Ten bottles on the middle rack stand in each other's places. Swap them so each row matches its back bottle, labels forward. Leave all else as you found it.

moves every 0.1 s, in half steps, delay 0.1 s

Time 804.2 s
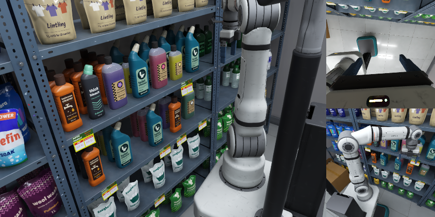C529 R569594526500600501555499583110e565533433

hold
B496500498
B486500494
B474500489
B467501483
B466501480
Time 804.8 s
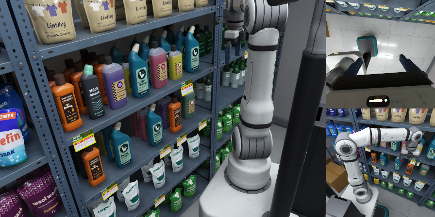C529 R575594522500600500556499583110e569533430

B471500481
B482501487
hold
hold
hold
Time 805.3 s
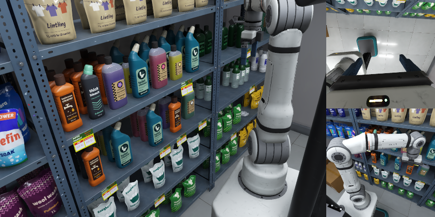C529 R588594517500600501559500581110e580533424

hold
hold
hold
hold
B500500500
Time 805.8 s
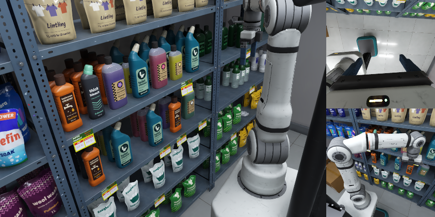C529 R588594517500600501559499581110e580533424

R500504506502500500500
R495514516504502498500
R490526527508504497500
R487534537510504497500
R484544547514504497500
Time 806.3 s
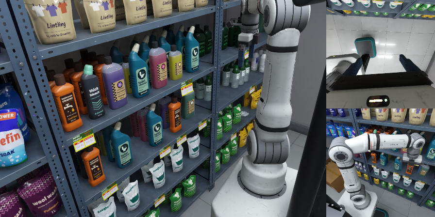C529 R587598521501600505560496580110e580533426

R476554556518506497500
R469560563522506496500
R461566567524506498500
R453570570526506500500
R444574573528506502500
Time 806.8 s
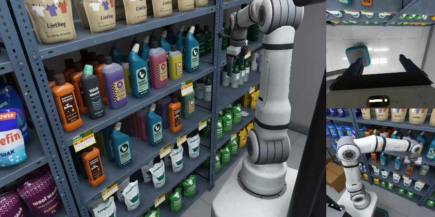C529 R578615538505597524564479574110e579535435

R433576570531504506500
R423578564533502509500
R412576555533500513500
R401574546532500518500
R394570535530498522500
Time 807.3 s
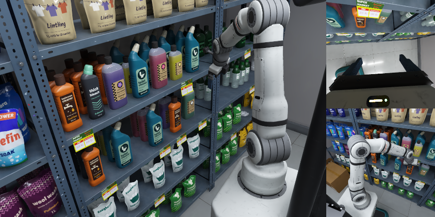C529 R560633553499588547568466565110e575537445

R387566523530494526500
R384560509528492530500
R383554493523492532500
R384550481519490535500
R387544469517490537500
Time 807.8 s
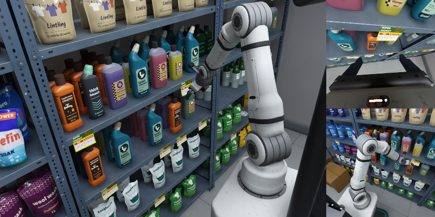C529 R528650556474571566573470561110e565542457

R392536459513488537500
R404528454509488535500
R416524451507488534500
R428518450505488532500
R438512451502488528500
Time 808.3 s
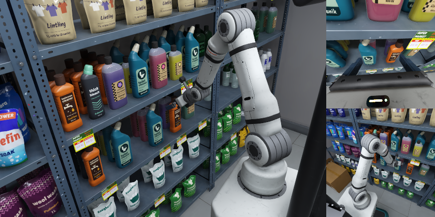C529 R506657546450555567574486566110e558546463

R448508456500490524500
R461506463500492520500
R472504472499494514500
R482502481499496510500
R491500491
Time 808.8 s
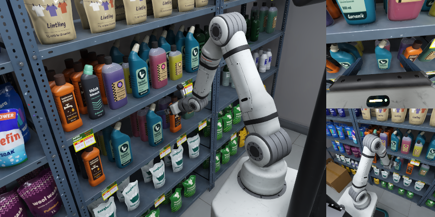C529 R495659536437544563570499571110e552549465

hold
R500500500
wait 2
R485508487504500504484
R470516470507500507500
R450528452509500509500
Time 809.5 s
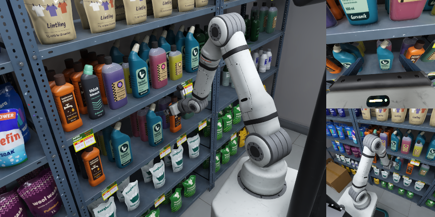C529 R492660534435541564570500572107e548551467

R439534441509500509500
R430540433509500509500
R428542432509500507500
R428542430509500507500
R428540430509500509500
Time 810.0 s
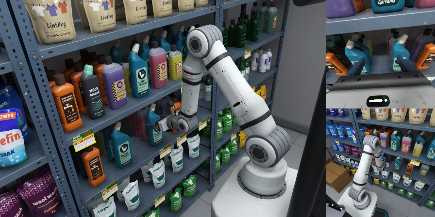C529 R477669520432532566570500571094e531560467

R428542430509500509500
R428542430509498509500
R428542430511498509500
R428542432511500509500
R428542430509500509500
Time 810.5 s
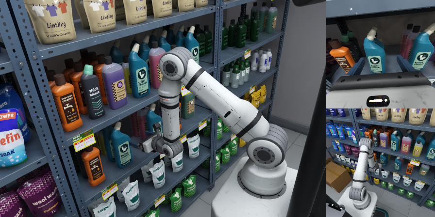C529 R456681499430520568570500572094e503579454

R428540430509500509500
R428540430509500507500
R428542432509498507500
R426542434509498509500
R425540440509500509500
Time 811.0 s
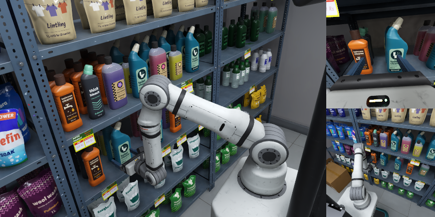C529 R439691483429510570570500572094e490593440

R426534454509500509500
R433526471507498507500
R449516494504498506500
R464508507
R481504510500500500500
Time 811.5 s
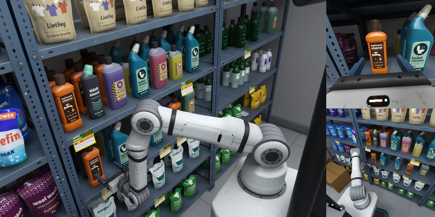C529 R420699473428500570570500572094e482610430

hold
hold
hold
R500498500
hold
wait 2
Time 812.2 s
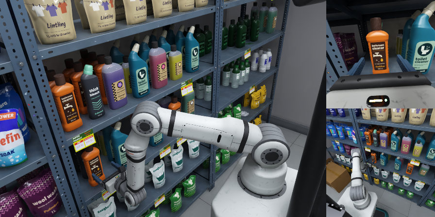C529 R419699474428500570570500572094e482610431

R485500509
R470500521
R460500531
R459500535
R459500539
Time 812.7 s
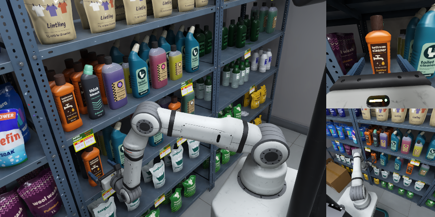C529 R412699479428500570570500572094e482611433

R461500537
R466500531
R474500524
R481498518
R485498515
